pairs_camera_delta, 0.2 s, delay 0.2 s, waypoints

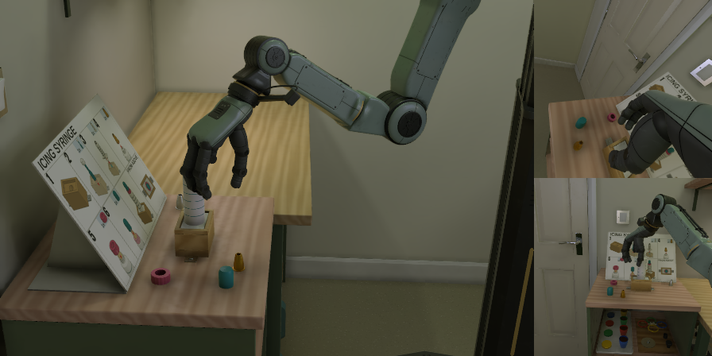R -90 12 1324, 0 92 39, -81 23 -54, 52, tips 19 20 148, 30 92 150, 8 91 149, -13 49 79. Camera 703, 1 -92 -40

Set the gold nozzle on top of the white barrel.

position x=+29 y=+67 z=-3 rotation rx=+0.1 ry=+15.6 rz=+7.3 grip=+1 thumb thumb_x=+0 thumb_y=+0 thumb_z=+0 index index_x=+0 index_y=+0 index_z=+0 middle middle_x=+0 middle_y=+1 middle_z=+0 ring ring_x=+0 ring_y=+0 ring_z=+0
